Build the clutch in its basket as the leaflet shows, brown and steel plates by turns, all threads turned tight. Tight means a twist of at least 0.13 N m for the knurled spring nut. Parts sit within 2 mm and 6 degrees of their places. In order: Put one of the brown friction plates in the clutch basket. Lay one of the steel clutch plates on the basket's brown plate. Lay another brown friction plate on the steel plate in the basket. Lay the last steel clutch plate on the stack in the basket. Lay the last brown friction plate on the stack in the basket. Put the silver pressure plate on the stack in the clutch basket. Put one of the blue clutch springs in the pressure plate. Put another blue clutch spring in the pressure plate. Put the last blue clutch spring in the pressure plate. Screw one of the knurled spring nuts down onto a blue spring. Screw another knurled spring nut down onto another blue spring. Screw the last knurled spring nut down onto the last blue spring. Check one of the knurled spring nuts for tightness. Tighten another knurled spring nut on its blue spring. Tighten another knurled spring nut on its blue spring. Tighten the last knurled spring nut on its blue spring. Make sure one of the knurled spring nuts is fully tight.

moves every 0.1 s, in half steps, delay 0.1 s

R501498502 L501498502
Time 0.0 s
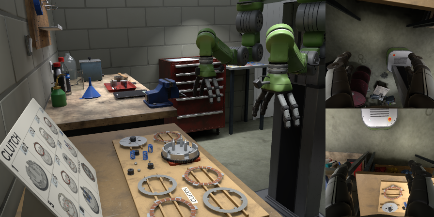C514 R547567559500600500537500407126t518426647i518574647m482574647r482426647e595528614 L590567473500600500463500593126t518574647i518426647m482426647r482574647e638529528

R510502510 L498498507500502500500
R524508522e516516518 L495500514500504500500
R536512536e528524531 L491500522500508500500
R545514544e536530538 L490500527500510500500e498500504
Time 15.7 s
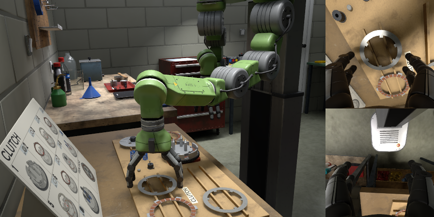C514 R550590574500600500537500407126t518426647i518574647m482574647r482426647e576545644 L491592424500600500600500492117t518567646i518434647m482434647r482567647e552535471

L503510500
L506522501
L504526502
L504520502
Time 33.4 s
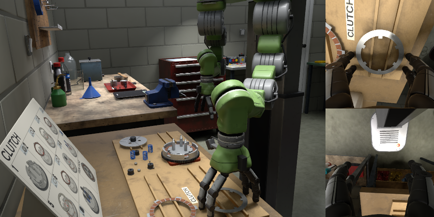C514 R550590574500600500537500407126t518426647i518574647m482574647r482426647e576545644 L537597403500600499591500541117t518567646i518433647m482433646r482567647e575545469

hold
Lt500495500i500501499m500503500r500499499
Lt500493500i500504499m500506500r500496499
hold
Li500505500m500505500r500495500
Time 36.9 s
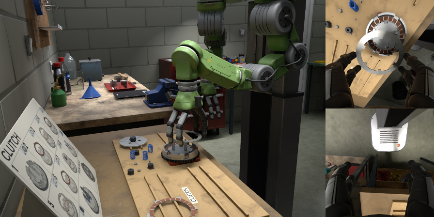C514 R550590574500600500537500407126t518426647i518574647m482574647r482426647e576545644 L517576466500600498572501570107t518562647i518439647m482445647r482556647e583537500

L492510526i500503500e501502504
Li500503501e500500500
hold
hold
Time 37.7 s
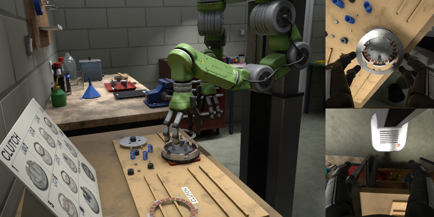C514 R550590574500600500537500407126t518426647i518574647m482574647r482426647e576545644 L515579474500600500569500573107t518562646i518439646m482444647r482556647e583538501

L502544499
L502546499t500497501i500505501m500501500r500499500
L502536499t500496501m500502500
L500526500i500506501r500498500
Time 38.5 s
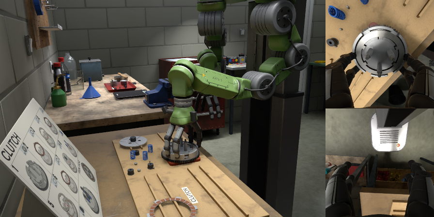C514 R551590574500600500537500407126t518426647i518574647m482574647r482426647e576545644 L515591474500600499569500573106t518562647i518439647m482443647r482557647e584545502

Li500498500m500499500
Lt500502500i500497500m500499500r500502500
Lt500502500m500498500r500503500
Lt500505500i500493500m500493500r500507500
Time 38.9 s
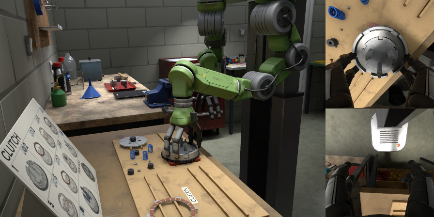C514 R551590574500600500537500407126t518426647i518574647m482574647r482426647e576545644 L515591474499600500569501573109t518564646i518439646m482442647r482559647e585545502

Li500491500m500491500
Lt500502500i500490500m500493500r500505500
Lt500499500m500497500
Li500501500
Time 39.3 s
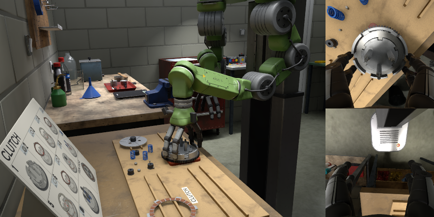C514 R550590574500600500537500407126t518426647i518574647m482574647r482426647e576545644 L515592474499600500569501573123t518569646i518430646m482433647r482565647e585545502

Li500505500
hold
L502500499
hold
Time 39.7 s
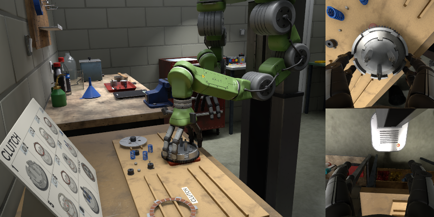C514 R550590574500600500537500407126t518426647i518574647m482574647r482426647e576545644 L515592474500600500569500573119t518567646i518432646m482433647r482567647e585545502

L502496499t500502501i500498501m500497500r500503500
L502476499t501507501i500493501m500493500r500507500
L500454490500504500500r500507500
L492442456500512500500t500504500i500497500e470476480
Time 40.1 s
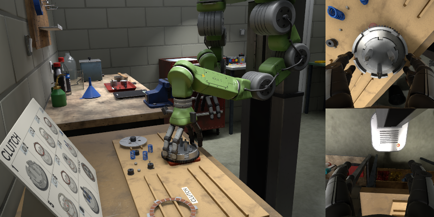C514 R550590574500600500537500407126t518426647i518574647m482574647r482426647e576545644 L515590474500600500569500573125t518570647i518429647m482430646r482570647e584544502

L488448417500518500500e454478464
L484466387500524500500e446478450
L483486376500526500500
L483500371500526500500
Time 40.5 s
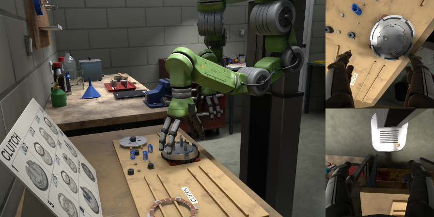C514 R550590574500600500537500407126t518426647i518574647m482574647r482426647e576545644 L512580459500600500577500564126t518574647i518426647m482426646r482574647e577539495

L484508370498526501500
L485512372498528501500
L484516373498528501500
L482520374497526502500
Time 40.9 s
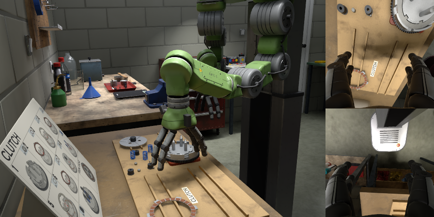C514 R550590574500600500537500407126t518426647i518574647m482574647r482426647e576545644 L509582433500600501588499548126t518574647i518426647m482426646r482574647e565538480

L483524376497526502500
L484528377496526501500
L484530383496526501500
L486530406497522502500
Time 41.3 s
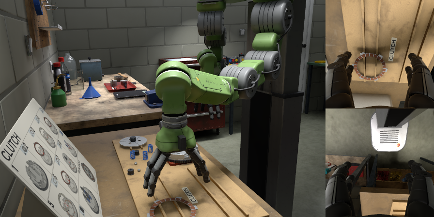C514 R550590574500600500537500407126t518426647i518574647m482574647r482426647e576545644 L505587407501600502595499531126t518574647i518426647m482426646r482574647e556534463

L491524434497516502500
L496516468
hold
L500500503
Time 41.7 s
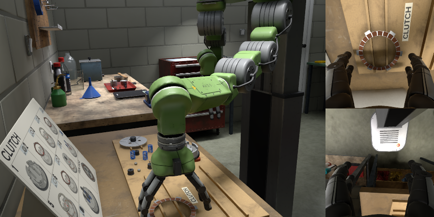C514 R550590573500600500537500407126t518426647i518574647m482574647r482426647e575545644 L503591392501600501598499520126t518574647i518426647m482426646r482574647e551526451

hold
L500502503t500497500i500502500m500503500r500497500
L500512503t500497501i500504502m500504502r500496502
L501522504t500498500i500502500m500502500r500498500
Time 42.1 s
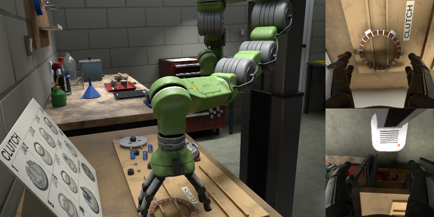C514 R550590574500600500537500407126t518426647i518574647m482574647r482426647e576545644 L502592392500600500598500520126t518574647i518427647m482426647r482574647e551527452

L502522503t500498500i500504501m500503501r500497501
L502518503t500499500
L501508502498500501500i500501500m500501500r500499500
L501502502t500501499i500498499m500499499r500502499
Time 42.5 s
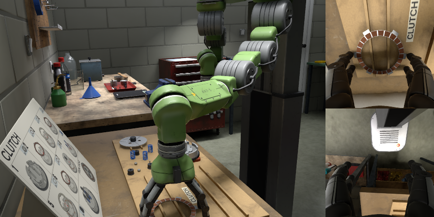C514 R550590574500600500537500407126t518426647i518574647m482574647r482426647e575545644 L502596392500600500598500520123t518571647i518431648m482430648r482570648e551528452

Lm500498499r500502499
Lt500499499i500500499m500500499r500500499
Lt500495500i500504500m500504500r500496500
Lt500494501i500504500r500496500
Lt500495500i500504500m500504500r500496500
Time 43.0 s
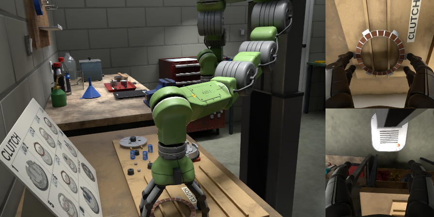C514 R550590574500600500537500407126t518426647i518574647m482574647r482426647e576545644 L502597392500600500598500520120t518568646i518432647m482432647r482568647e551529452

Lt500499501i500503501m500502501r500498501
Li500504502
hold
Lt500497500i500505501m500502500r500498500
Li500504500
hold
Lt500497501
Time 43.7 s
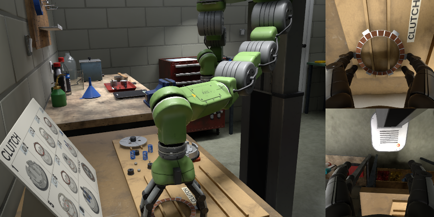C514 R550590574500600500537500407126t518426647i518574647m482574647r482426647e575545644 L502597392500600500598500520119t518568646i518433647m482436648r482564648e551529452

L501492502
L502468503
L502438506
L503404518500502500500e502486509
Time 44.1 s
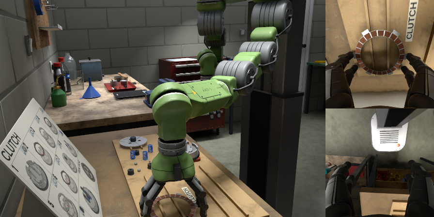C514 R550590574500600500537500407126t518426647i518574647m482574647r482426647e575545644 L502593392500600499598500520119t518568647i518433646m482437648r482564648e552529452

Re502500499 L503386535500506500500e503484518
L507400567500510500500
L509434597502516499500
L513468622503520498500
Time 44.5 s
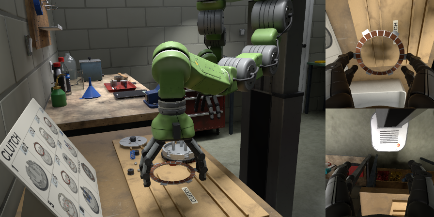C514 R550590574500600500537500407126t518426647i518574647m482574647r482426647e576545644 L503573402499600499599501515119t518568647i518433646m482437648r482564648e553527457

L513488632502520499500
L513500637502520499500
L513502637503522498500
L513500637503522498500
